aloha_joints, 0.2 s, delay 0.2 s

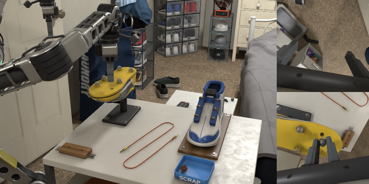R joints 116 33 -94 84 111 -102 -118, 469 -154 220, 0 0 -100, -15 -99 0, 17. L joints 14 121 11 112 129 -100 25, 294 370 259, 0 0 -100, 0 100 0, 110. Torso joints 294. Base. Camera 283 -1210 633, 24 88 -40, 97 -26 -1
[0.240, 2.120, 0.193, 1.960, 2.246, -1.740, 0.436, 1.00, 2.027, 0.571, -1.645, 1.468, 1.940, -1.784, -2.064, 0.15, 0.294, 0.000, 0.000, 0.000]

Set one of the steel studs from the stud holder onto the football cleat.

[0.239, 2.119, 0.192, 1.960, 2.246, -1.740, 0.436, 1.00, 2.004, 0.577, -1.648, 1.486, 1.921, -1.758, -2.058, 0.00, 0.294, 0.000, 0.000, 0.000]
